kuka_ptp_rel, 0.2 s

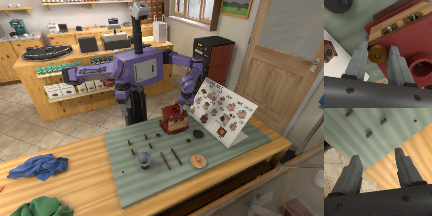R joints 135 64 65 95 63 131 -63, 480 -360 325, 0 0 -100, 71 -71 0, 54. L joints 91 16 91 79 -52 -113 -133, 534 15 159, 0 0 -100, -80 -60 0, 34. Torso joints 791. Base. Camera 1103 -638 816, -63 51 -59, 63 77 -1

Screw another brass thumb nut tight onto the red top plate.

R: PTP_REL {A1 -0.01, A2 -0.05, A3 -0.01, A4 -0.10, A5 0.01, A6 0.01, A7 -0.07}
L: PTP_REL {A1 3.80, A2 -0.38, A3 -5.03, A4 -0.30, A5 2.32, A6 4.35, A7 22.02}
